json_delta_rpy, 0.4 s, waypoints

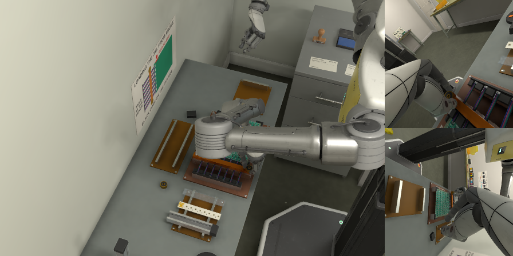R 513 -426 211, 48 43 -77, -67 74 0, 3, tips 16 37 135, 17 65 136, 7 47 80, -11 43 71. L 378 47 66, 0 0 -100, 86 -51 0, 7, tips 16 -34 134, 18 -66 135, 7 -48 67, -11 -47 60. Base. Camera 318 1043 1465, 17 -62 -77, -96 -28 1

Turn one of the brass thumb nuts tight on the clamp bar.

{"right": {"position": {"x": -0.4, "y": -0.5, "z": -0.2}, "rotation": {"roll": 0.1, "pitch": 0.0, "yaw": 0.0}, "thumb": {"thumb_x": -0.1, "thumb_y": 0.1, "thumb_z": 0.0}, "index": {"index_x": -0.5, "index_y": -0.1, "index_z": 0.2}, "middle": {"middle_x": 0.0, "middle_y": -0.1, "middle_z": -0.5}, "ring": {"ring_x": 0.0, "ring_y": 0.0, "ring_z": -0.6}}, "left": {"position": {"x": -2.5, "y": -3.6, "z": 1.1}, "rotation": {"roll": 0.0, "pitch": -0.2, "yaw": -50.0}, "grip": 0.00, "thumb": {"thumb_x": 5.0, "thumb_y": -37.9, "thumb_z": -18.0}, "index": {"index_x": 5.5, "index_y": 35.2, "index_z": -19.1}, "middle": {"middle_x": 0.0, "middle_y": 0.0, "middle_z": 0.4}, "ring": {"ring_x": 0.0, "ring_y": 0.7, "ring_z": 0.3}}, "base": {"forward": -0.1, "left": -0.1, "turn_left": 0.0}}
